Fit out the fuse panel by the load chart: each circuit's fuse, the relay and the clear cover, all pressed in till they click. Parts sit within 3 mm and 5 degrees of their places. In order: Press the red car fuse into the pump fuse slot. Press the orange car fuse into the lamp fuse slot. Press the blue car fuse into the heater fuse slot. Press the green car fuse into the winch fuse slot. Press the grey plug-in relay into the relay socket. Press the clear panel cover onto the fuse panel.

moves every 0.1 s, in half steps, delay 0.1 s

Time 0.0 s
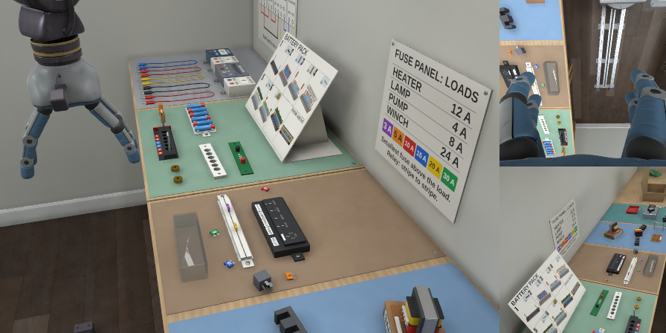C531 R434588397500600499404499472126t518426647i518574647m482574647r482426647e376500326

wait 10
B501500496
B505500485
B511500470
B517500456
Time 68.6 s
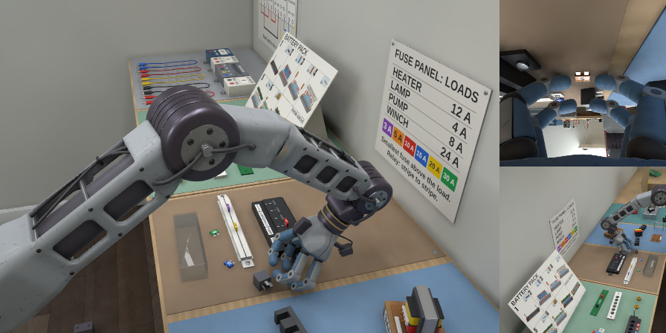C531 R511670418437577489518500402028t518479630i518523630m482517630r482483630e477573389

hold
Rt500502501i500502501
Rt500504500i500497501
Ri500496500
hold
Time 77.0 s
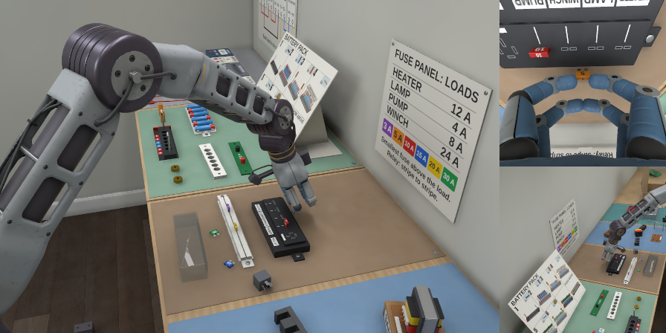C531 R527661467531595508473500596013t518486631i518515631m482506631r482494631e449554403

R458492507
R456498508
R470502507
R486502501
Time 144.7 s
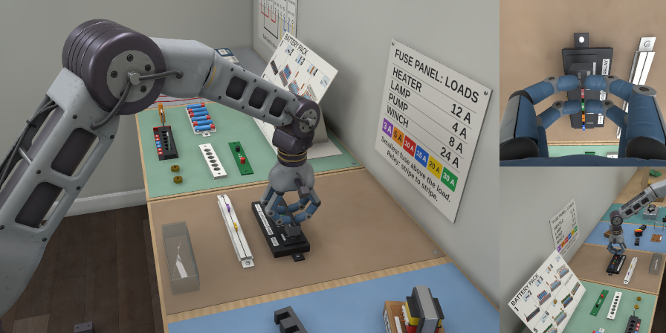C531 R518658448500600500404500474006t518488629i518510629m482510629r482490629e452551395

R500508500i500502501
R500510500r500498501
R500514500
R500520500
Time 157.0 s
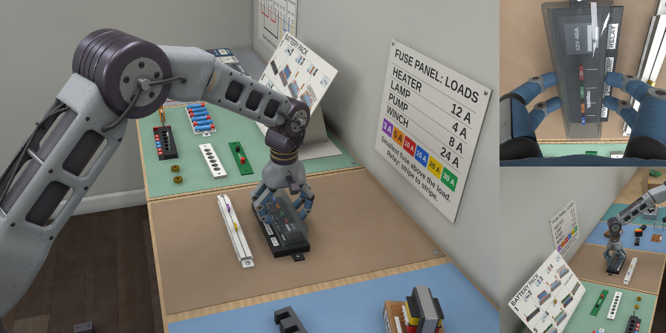C531 R515663459500600500403500475061t519460644i518537640m482537640r482460639e453556402

Rt500493501i500509505m500509505r500493505
hold
Rt500499499
hold
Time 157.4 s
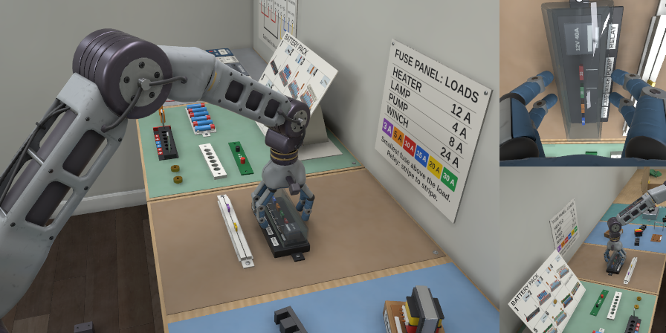C531 R515663459500600500403500475079t519452647i518547647m482548647r482452646e453556402

hold
R500502500
hold
hold
R500502500
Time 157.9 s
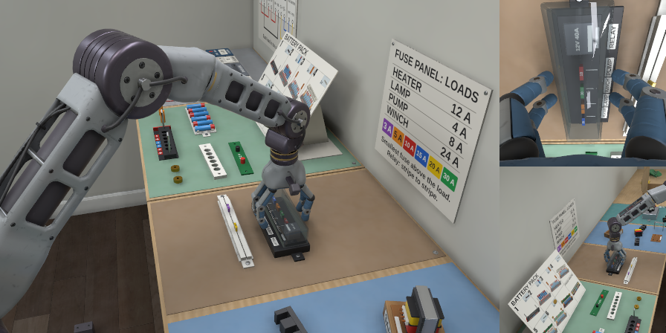C531 R515663459500600500403500475079t519452647i518547647m482548647r482452646e453556402

R500496500
R500484500
R500464500
R498450500
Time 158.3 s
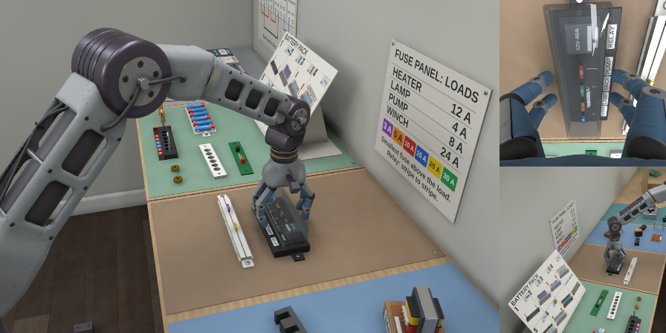C531 R515661459500600500403500475079t519452647i518547647m482548647r482452646e452556402

R492434497
R487420496
R479406494
R473400493
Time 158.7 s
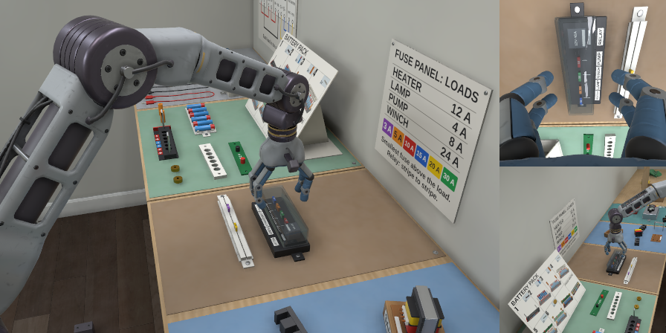C531 R513647458500600500403500475079t519452647i518547647m482548647r482452646e449551399

R473408493
R477428494
R487456496
R494480499
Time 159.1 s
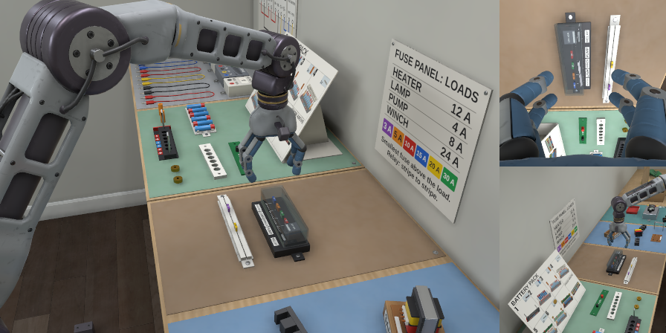C531 R508629457501600500403501475079t519452647i518547647m482548647r482452646e442544394

hold
R500500500
hold
hold
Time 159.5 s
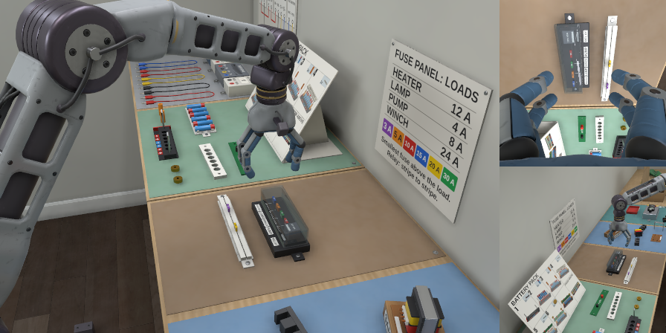C531 R508628457500600500403500475079t519452647i518547647m482548647r482452646e441543393

hold
hold
hold
hold
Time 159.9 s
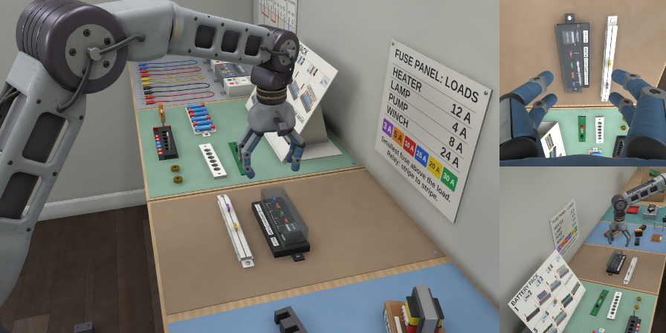C531 R508628457500600500403500475079t519452647i518547647m482548647r482452646e441543393

hold
hold
hold
hold
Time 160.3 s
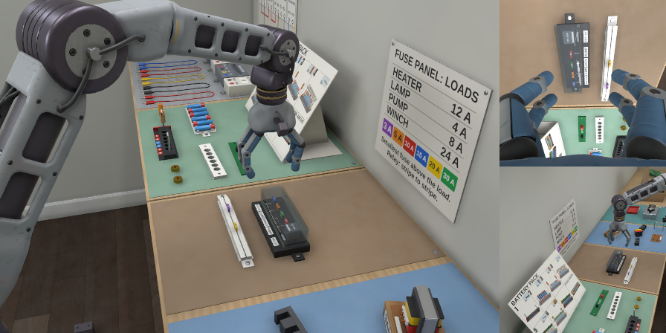C531 R508628457500600500403500475079t519452647i518547647m482548647r482452646e441543393

done
